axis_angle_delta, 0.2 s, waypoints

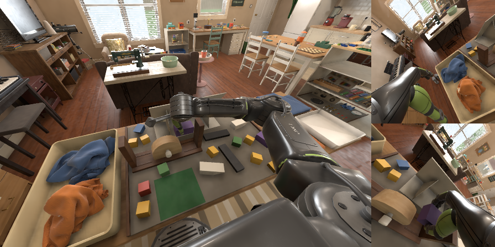R 469 -132 972, -1 -18 -98, 100 -1 -1, 40, tips 15 19 124, 24 74 125, 6 74 125, -10 42 56, -22 42 51. L 297 416 1195, 0 0 -100, -100 0 0, 96, tips 15 12 123, 23 -106 124, 6 -106 125, -10 -40 66, -21 -39 60. Base. Head -20 45. Camera 98 -25 1386, 66 -24 -71, -34 -94 0

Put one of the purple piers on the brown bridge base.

right position: 0.0 -0.8 -2.7; rotation: 0.65 -0.16 0.74 0.7; gripper: 2.5; thumb: 0.1 1.7 -0.4; index: -0.1 -0.9 -0.2; middle: 0.0 -0.8 -0.2; ring: 0.0 0.0 0.0; little: 0.1 -0.1 0.1
left position: 0.0 -0.1 0.1; thumb: 0.0 0.0 0.0; index: -0.1 0.0 0.0; middle: 0.0 0.0 0.0; ring: 0.0 0.0 0.0; little: 0.0 0.0 0.0
base: 0.0 0.0 0.0
